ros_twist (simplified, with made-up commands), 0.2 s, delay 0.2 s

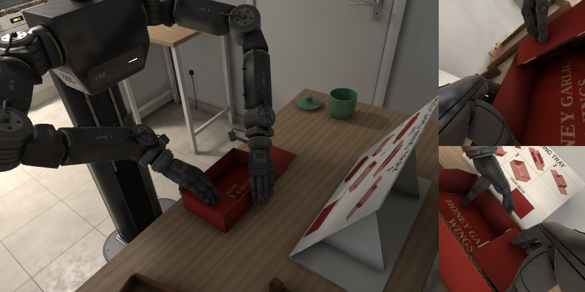R 477 -94 62, 20 6 -98, 93 29 21, 81, tips 13 -12 103, 19 88 105, 2 94 104, -10 91 102, -24 86 87. L 578 21 25, 14 -21 -97, -56 79 -26, 81, tips 13 11 103, 17 -80 106, 3 -90 105, -11 -90 102, -23 -87 86. Base. Camera 956 -490 682, -55 57 -61, 77 63 -10

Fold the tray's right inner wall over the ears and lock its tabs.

right_twist: {linear: {x: -0.022, y: -0.016, z: -0.013}, angular: {x: -0.06, y: 0.06, z: 0.54}}
right_gripper: {position: 0.081}
right_thumb: {thumb_x: 0.002, thumb_y: 0.005, thumb_z: -0.003}
right_index: {index_x: 0.000, index_y: 0.000, index_z: 0.000}
right_middle: {middle_x: -0.001, middle_y: -0.010, middle_z: 0.006}
right_ring: {ring_x: 0.000, ring_y: 0.000, ring_z: 0.000}
right_little: {little_x: 0.001, little_y: 0.006, little_z: -0.002}
left_twist: {linear: {x: 0.002, y: 0.001, z: -0.001}, angular: {x: 0.00, y: 0.00, z: 0.00}}
left_gripper: {position: 0.069}
left_thumb: {thumb_x: 0.000, thumb_y: 0.000, thumb_z: 0.000}
left_index: {index_x: -0.001, index_y: -0.002, index_z: -0.005}
left_middle: {middle_x: 0.000, middle_y: 0.000, middle_z: 0.000}
left_ring: {ring_x: 0.000, ring_y: 0.000, ring_z: 0.000}
left_little: {little_x: 0.000, little_y: 0.000, little_z: 0.000}
cmd_vel: {linear: {x: 0.000, y: 0.000}, angular: {z: 0.00}}
